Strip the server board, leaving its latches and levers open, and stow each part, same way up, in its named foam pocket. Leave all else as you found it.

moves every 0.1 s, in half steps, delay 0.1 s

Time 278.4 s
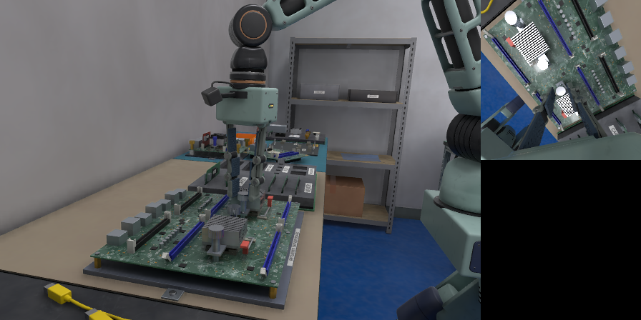C512 R504547409500600500420500560031e583441421

R500500500500580500500
R500500502500538500500
R500500500502472500500
R500500500500412500500
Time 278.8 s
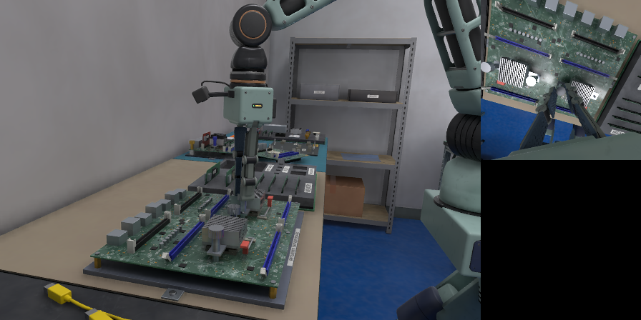C512 R504547409500600500467500594021e583441419

R500500500500386500500
R500500500500384500500
R500500498500380500500
R500500500500380500500
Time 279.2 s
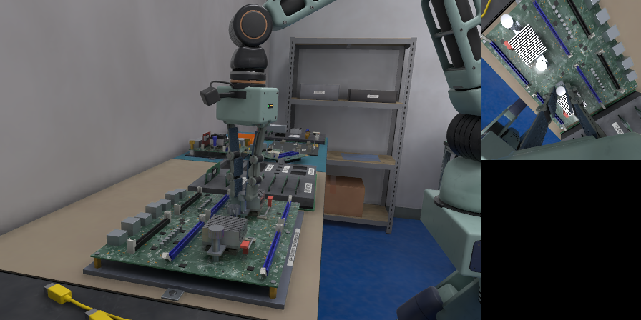C512 R504547409500600500407500536020e583441423

R500500500498382500500
R500500500498382500500
R500500500500380500500
R500500500500382500500e495504524
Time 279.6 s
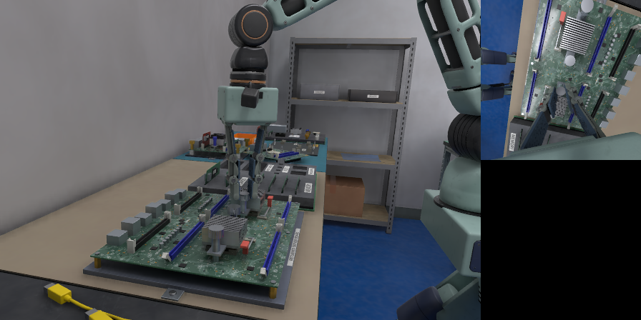C512 R504547409500600500409500460020e582441426

R500500500500382500500
R500498500500382500500
R500498498500382500500
R500500498500382500500
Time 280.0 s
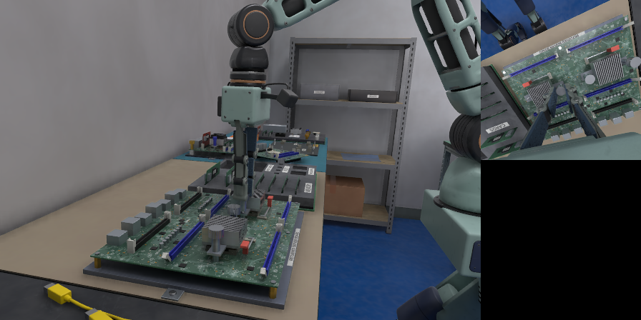C512 R504546409500600500486500401020e581442431

R500500500500384500500
R500498500500382500500
R500498500498380500500
R500498500498382500500e492510532
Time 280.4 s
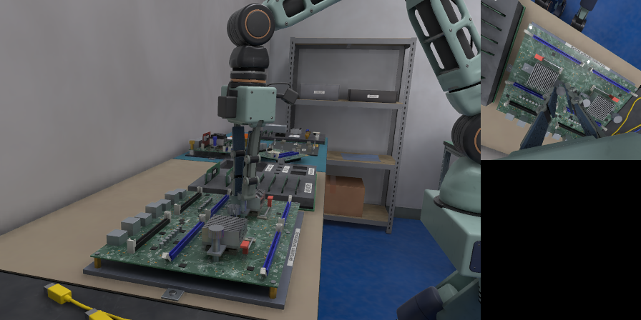C512 R504546409500600501568501427020e581443436

R500498498500382500500
R500498498500382500500
R500500500500382500500
R500498500498382500500
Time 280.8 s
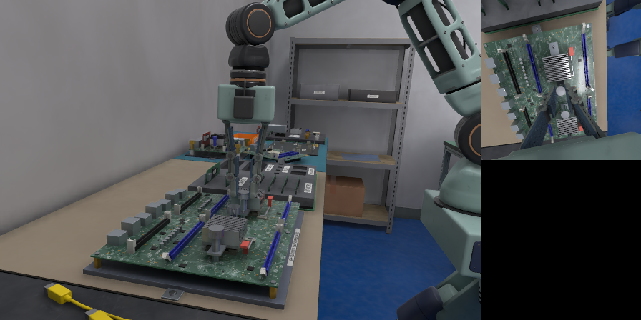C512 R504546409500600501600500508020e579446443

R500498500498382500500
R500498500498382500500e488518541
R500500498500382502500
R500500498498382502500
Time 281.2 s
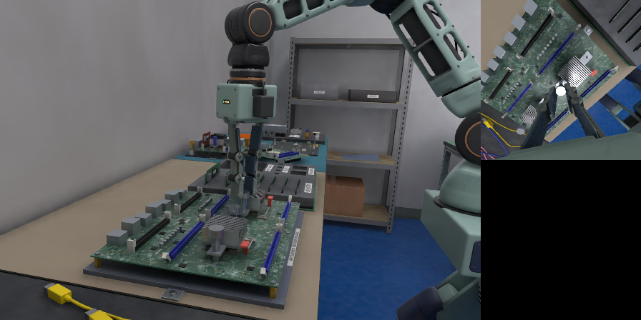C512 R504546409500600500565499576020e577448449

R500498498498382500500
R500498498498390500500
R500500498498432500500
R500500498498478500500
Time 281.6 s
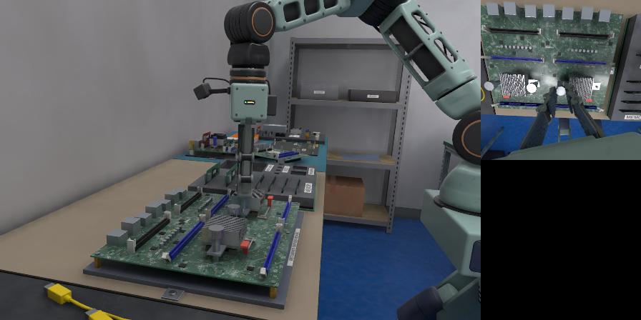C512 R504545409500600501477499597020e574454457

hold
hold
R500486498500500500490
R500472502500502500500
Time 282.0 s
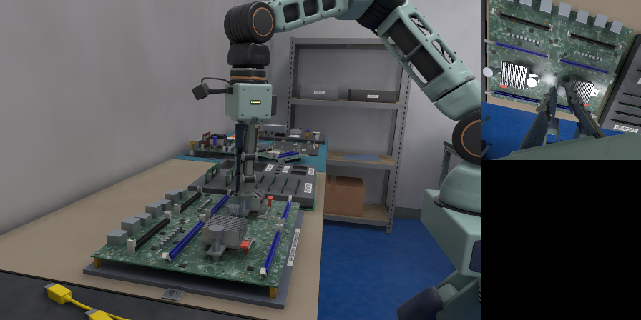C512 R504545409500600500473500596020e574454457

R505460520500512500500
R512454541500524500500e539480512
R519462571500538500500e555476517
R524478595500550500500
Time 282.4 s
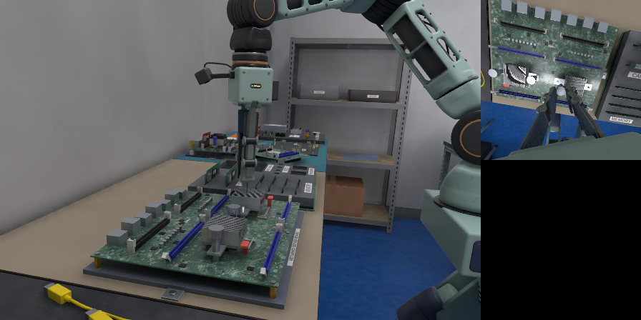C512 R506536415500600500485500599020e582449459

R529490607500556498500
R529496609500556498500
R527500607500556498500
R529500609502558500500
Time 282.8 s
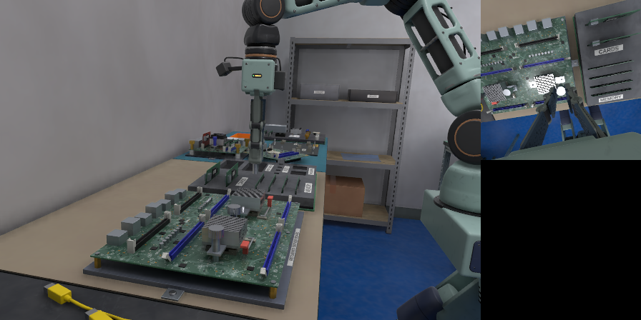C512 R511534436500600500521500598020e593445461

R529500609502558500500
R529500609502556498500
R527500609502556498500
R529500609502556500500
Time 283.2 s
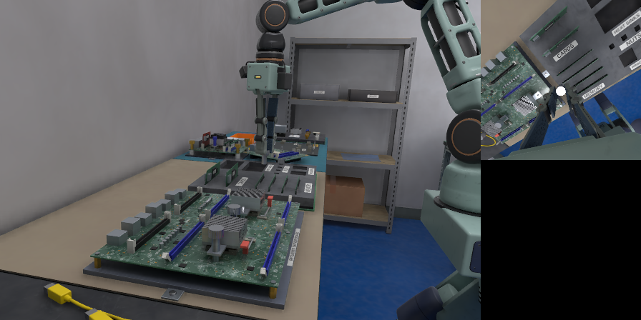C512 R518534462500600500565500576020e603442462

R529500607502558500500
R529500609500558500500
R529500609500556500500
R529500609502556498500
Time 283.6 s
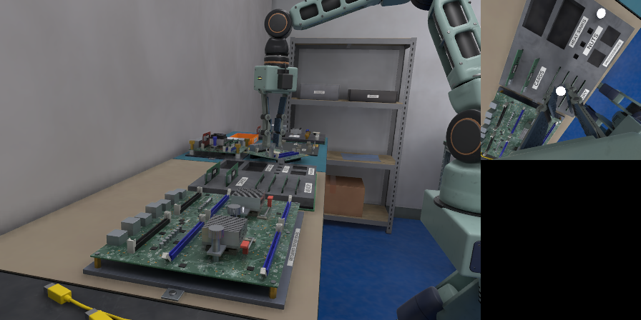C512 R524534483500600500589500546020e606442464

R529502609502558498500e503516532
R527506607502556500500
R527516603502554500500
R524528589502548500500
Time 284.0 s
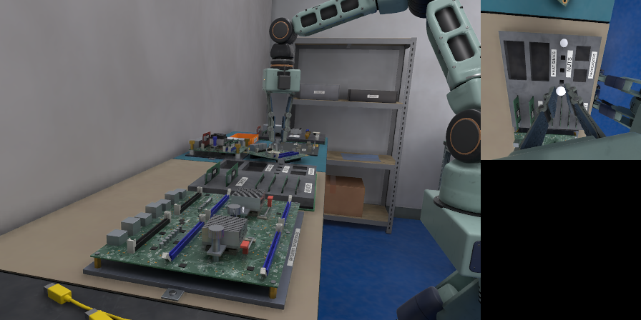C512 R531535510500600500600500499020e607447472

R515546559502530500500
R509556532502516500500
R502550510
R500536502
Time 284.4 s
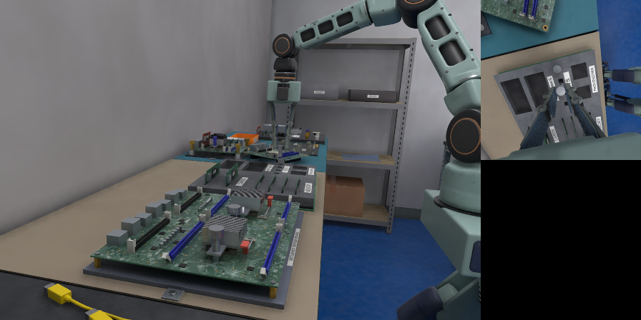C512 R534545521501600500598499478020e605451478

R500518498
hold
hold
hold
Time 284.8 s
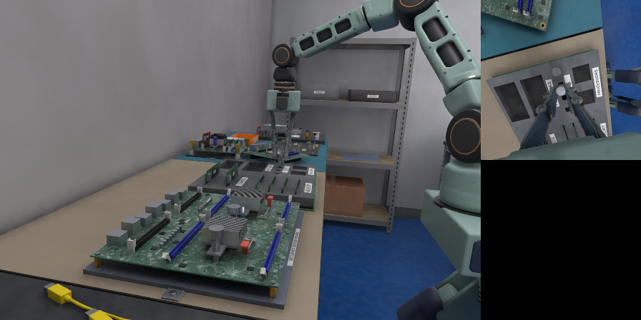C512 R534549521500600501598500479020e605451478

R500506500
R500514500
R500520500
R500522500
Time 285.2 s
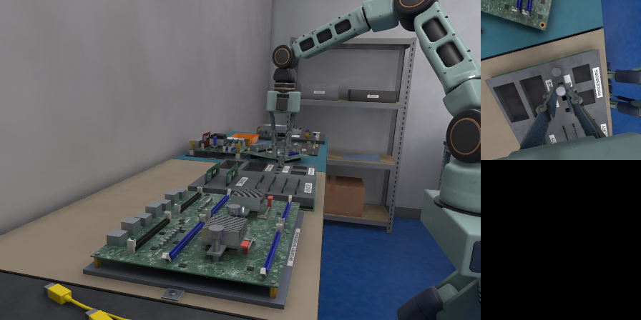C512 R534551521500600500598500479020e605452479

R500520500
R500516500
R500508500
hold
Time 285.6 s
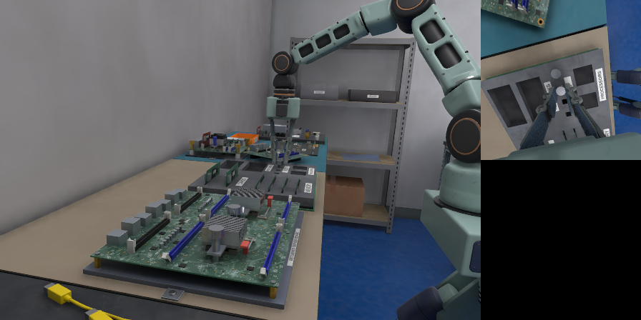C512 R534554521500600500598500479020e604453480

hold
R500500500500500500513
hold
hold
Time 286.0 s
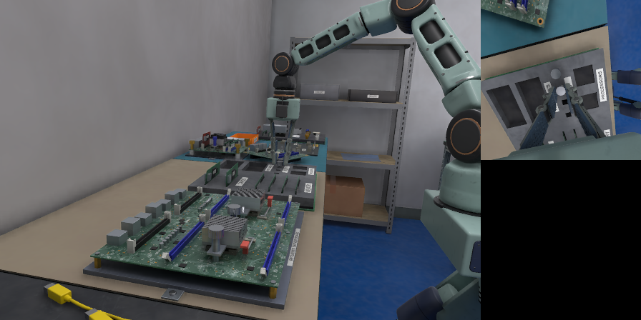C512 R534555521500600500598500479024e604453480

hold
hold
hold
R500486500
R500472500
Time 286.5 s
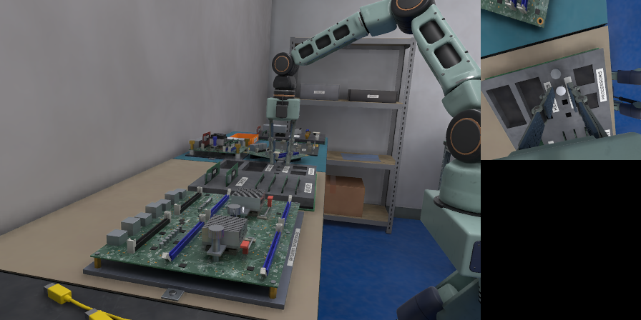C512 R534554521501600500598500479033e604452479

R498450498500502500500
R498438492500508500500
R493440472500526500500
R485452447500548500500e498474460
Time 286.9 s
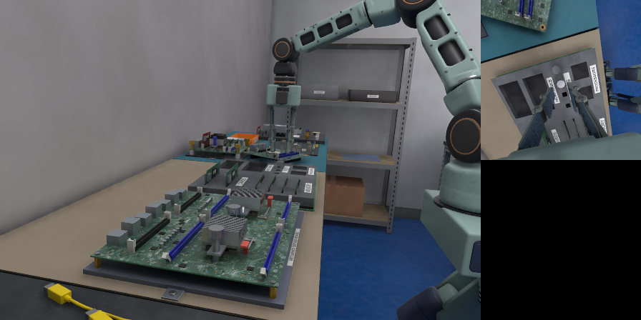C512 R534543520500600501596500474033e605450476

R478472421500570498500
R475486403500586500503
R471496393498596500500
R473498393498598500500
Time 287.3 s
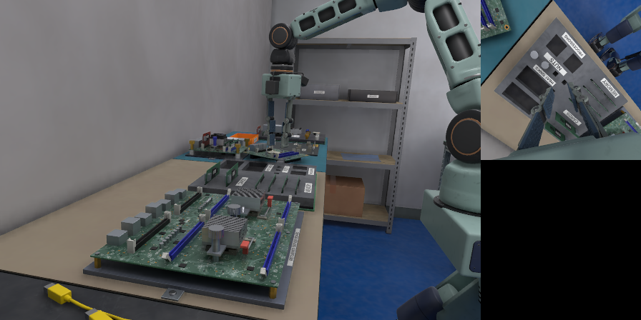C512 R528538498500600501560500420036e603442461

R471500397498596500500
R471500395500596500500
R471500393500598500500
R473500391498598500500
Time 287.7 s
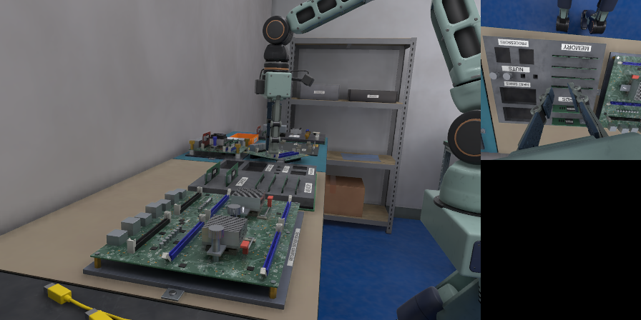C512 R522538475500600501492501400036e600438449

R473500393498598500500
R471500397498596500500e487496475
R471500393498598500500e485498477
R473500395498596500500
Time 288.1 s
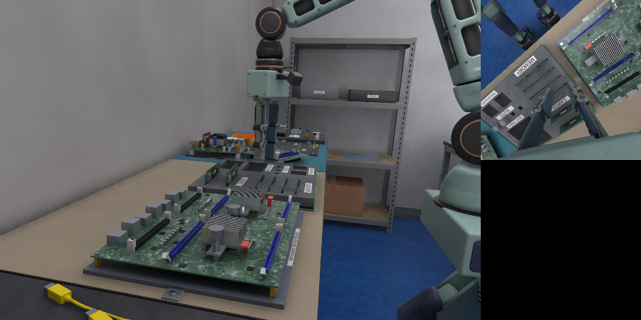C512 R516538452500600501427501431036e597437442

R471500393500596500500
R471500391500598500500
R471500393498598502500
R471500395498598502500
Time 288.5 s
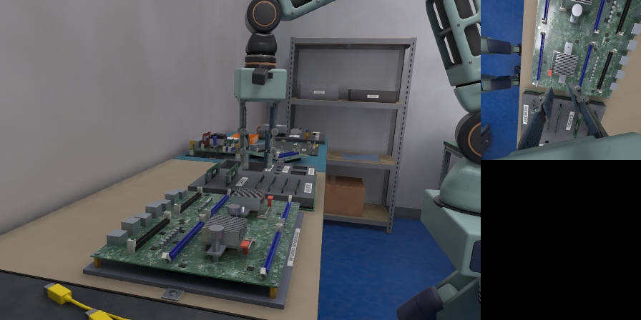C512 R509538428500600501400500497036e591438435

R473500395500598500500
R473502395500596500500
R473506395500596502500e462518468
R473510403498590502500
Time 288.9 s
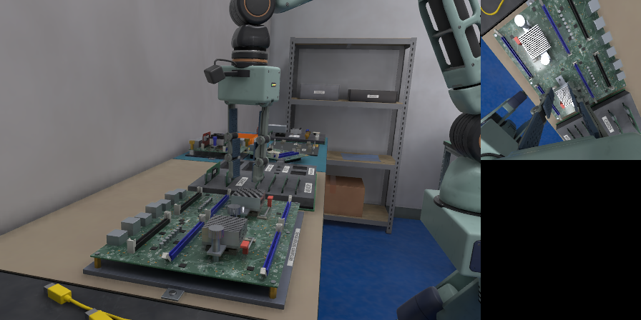C512 R504538408500600501418500557036e585440429

R481520429498568502500
R488532453500544500500e476512467
R493534470500528500500e486508459
R493530486498514502500e495504470
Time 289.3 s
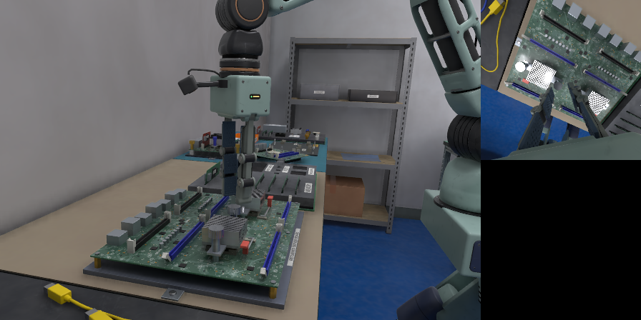C512 R500544393501600501453499588036e577444420

R500522498
R500512502
hold
hold
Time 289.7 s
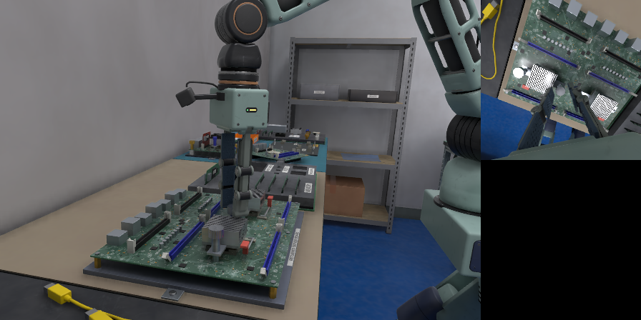C512 R500547393500600500455500589036e577445418

hold
R500500500500506500477e503500482
R500500500500508500500e507500470
R500500500502488500500e505500482
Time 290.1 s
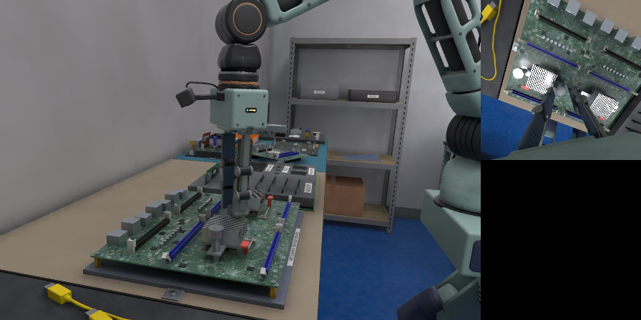C512 R500547392500600500458500591023e578445415

R500500502502460500500
R500500502500426500500
R500500502500398500500
R500500502500386500492
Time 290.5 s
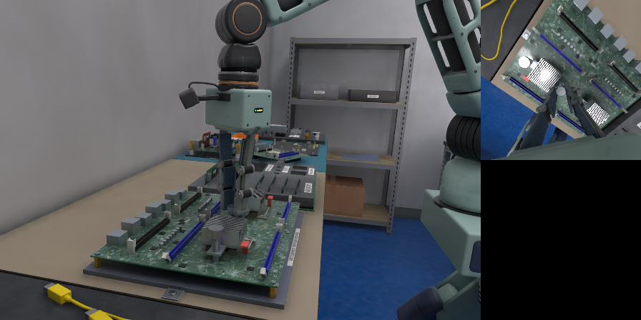C512 R500547393500600500419499559020e577445417

R500500500500384500500
R500500500500384500500
R500500500500386500500
R500500500500384500500
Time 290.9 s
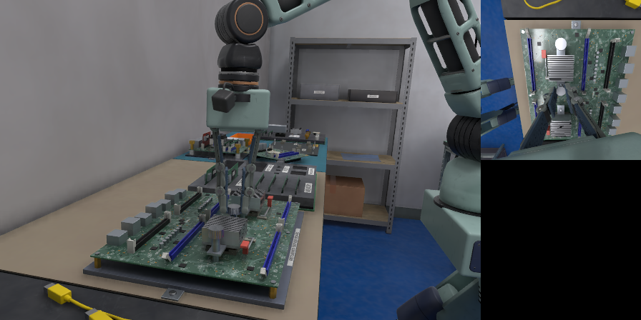C512 R500547393500600500403500476020e576445421

R500500500500384500500
R500498500500384500500
R500498500500386500500
R500498500500386500500e487508529
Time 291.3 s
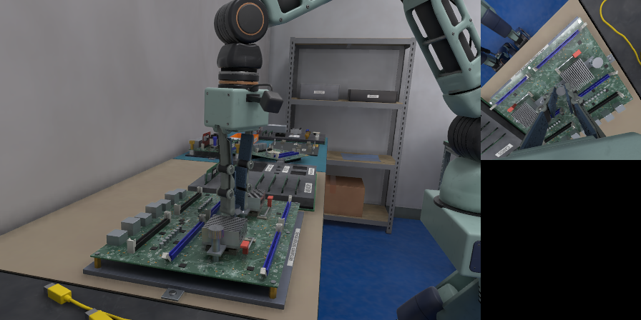C512 R500547393500600500447500415020e575446424

R500498500500386500500
R500498500500386500500
R500498500500384500500
R500498500500384500500
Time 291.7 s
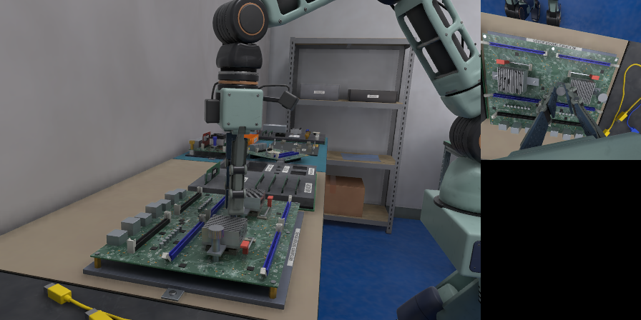C512 R500547393500600500530500405020e573447430

R500498500500386500500
R500498500500384500500
R500498498500386500500e486516533
R500498498500386500500
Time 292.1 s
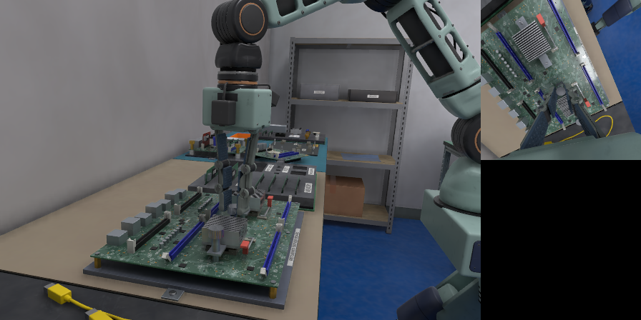C512 R500547393500600501596500472020e570450437

R500498498500386500500
R500498498498386500500
R500498498498386500500
R500498498498384500500e484524537
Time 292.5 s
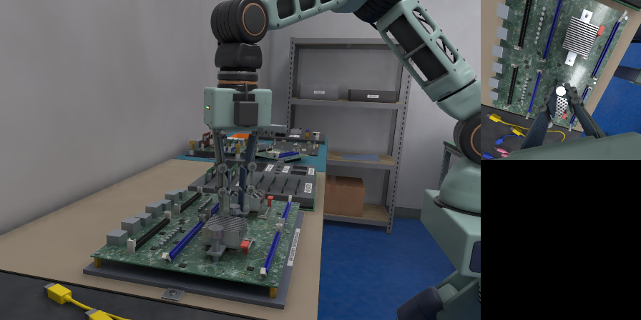C512 R500547393500600501584499554020e567454444

R500498498498384500500
R500498498498386500500
R502498498498384500500
R502498498498384500500e482534535
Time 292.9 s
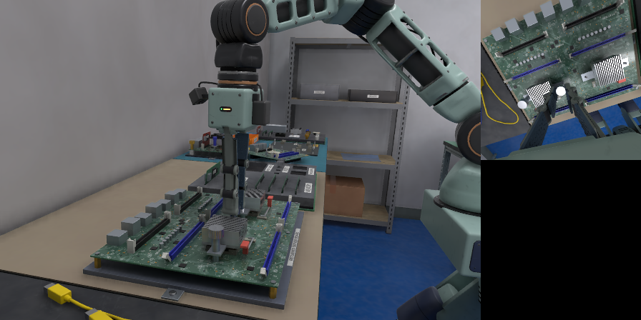C512 R500547393500600501523499597020e564458449

R500498498498394500500
R500498498498434500500
hold
hold
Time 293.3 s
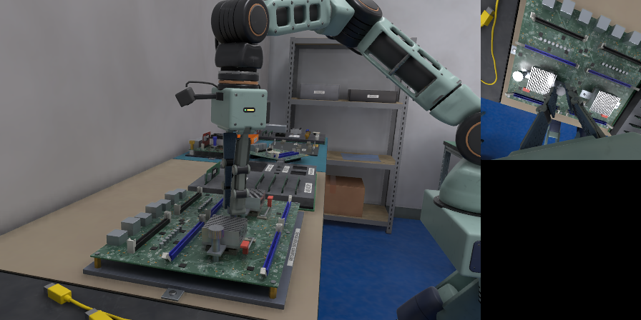C512 R500547393500600501462499592020e560464454

hold
R500498498498500500511
hold
hold
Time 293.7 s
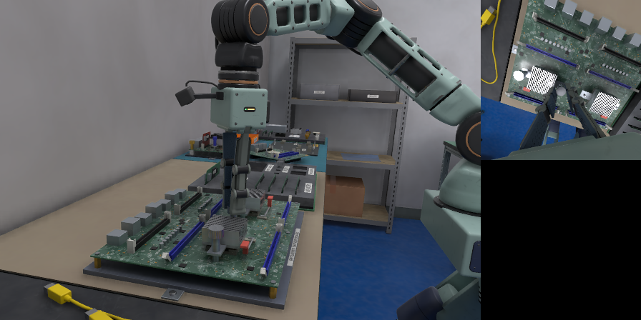C512 R500547392499600500461499592032e560464454

hold
R502502502500528498500
R502500502500574498500
R500500500500606500500
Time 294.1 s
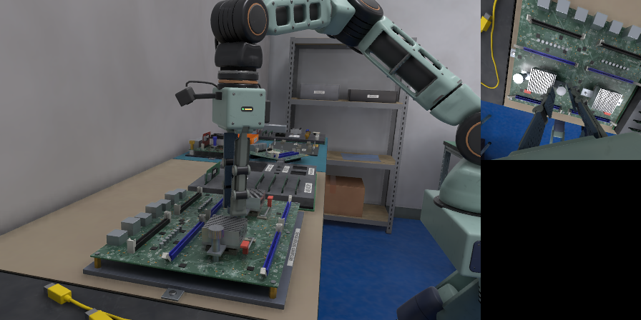C512 R500547393500600500486500599031e562462453

R500500500502614500500e517470471
R500500500500616500500
R500500500500616500500
R500500500500616500500
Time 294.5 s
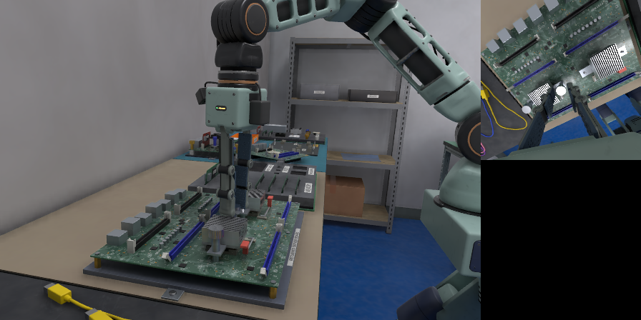C512 R500547393500600500567500574031e566456446

R500500498500616500500
R500500500500616500500e513482471
R500498500500616500500
R500500502500616498500
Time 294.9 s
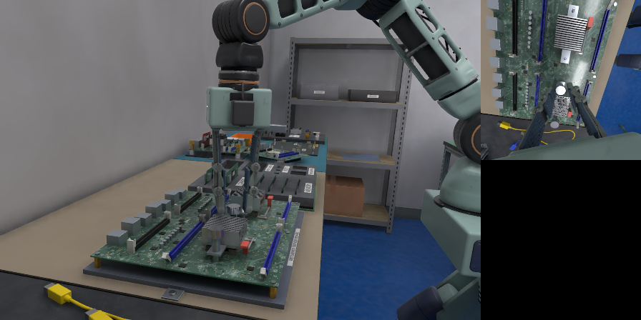C512 R500547393500600500600500507031e568452441

R500500500500616498500
R498500500500618500500
R500500500502616500500
R500500500502614500500
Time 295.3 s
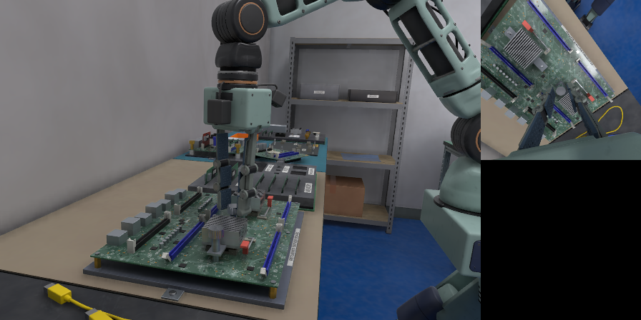C512 R500547393500600500569500427031e571449434

R500500500500616500500e509492480
R500498500500614500500
R500500502500618500500
R500500500500616500500
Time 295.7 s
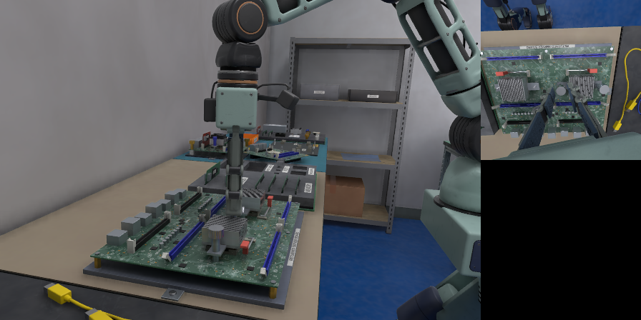C512 R500547393500600500488500401031e573447428

R500500500500614500500
R500500500500616500500
R500500500500616500500
R500500500500618500500
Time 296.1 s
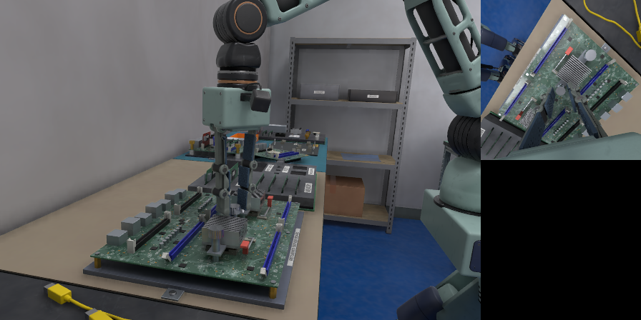C512 R500547393500600500416500445031e575445423

R500500500500618500500e505498484
R500500500502616500500
R500500502502616500500
R500500500500616502500
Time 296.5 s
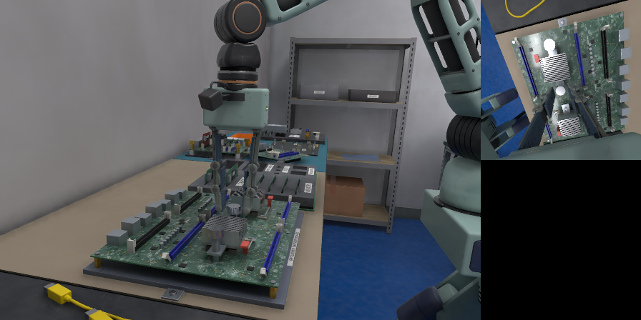C512 R500547393500600500409500541031e577445417

R500500500500616502500
R500500500500596500482
R500500500500564500500
R500500500500506500500
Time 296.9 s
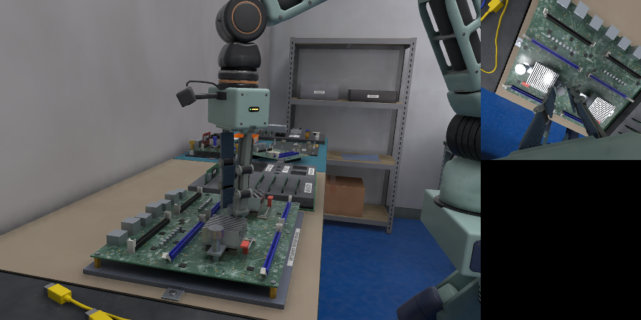C512 R500547392500600500456500590022e578444413

R500500502500438500500
R500500502500394500500
R500500502500382500500e491502526
R500500500500382500500
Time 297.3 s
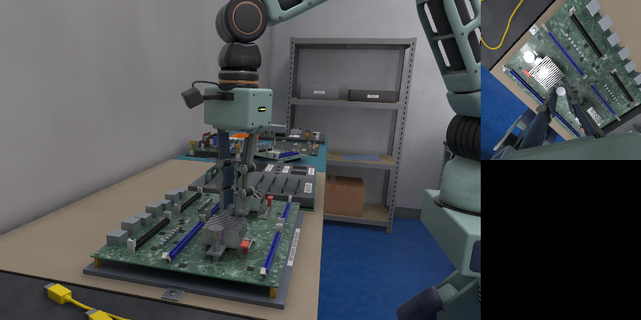C512 R500547392500600500411500545020e577445417

R500500500500382500500
R500500500500382500500
R500500500500380500500
R500500500500380500500
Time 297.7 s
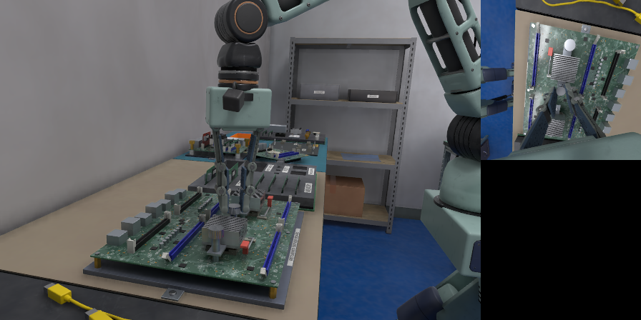C512 R500547393500600500409500458020e576445422

R500500500500382500500
R500500500500382500500e489506529
R500500500500382500500
R500500500500384500500
